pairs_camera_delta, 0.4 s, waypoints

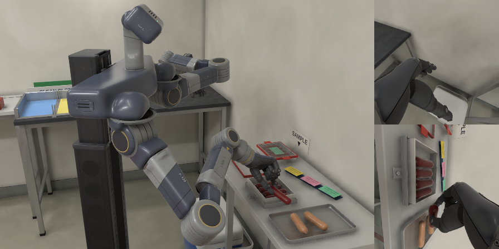R 281 211 1159, 48 86 -15, 62 -22 75, 9, tips 13 30 124, 16 65 125, 6 45 65, -10 42 58, -22 41 53. L 57 -152 1777, 41 91 -4, -50 19 -84, 96, tips 15 12 123, 21 -106 124, 4 -106 125, -13 -107 122, -28 -104 102. Base. Camera 694, -1 -93 -36

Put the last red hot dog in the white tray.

R: position x=-8 y=-16 z=+42 rotation rx=+2.2 ry=-17.5 rz=-2.0 grip=-9 thumb thumb_x=+1 thumb_y=+8 thumb_z=-2 index index_x=+0 index_y=-8 index_z=-2 middle middle_x=+0 middle_y=+0 middle_z=-1 ring ring_x=+0 ring_y=+0 ring_z=+0 little little_x=+0 little_y=+0 little_z=+0 | L: position x=+0 y=+0 z=+0 rotation rx=+0.1 ry=+0.0 rz=-0.1 | base forward=+0 left=+0 turn_left=+0.0
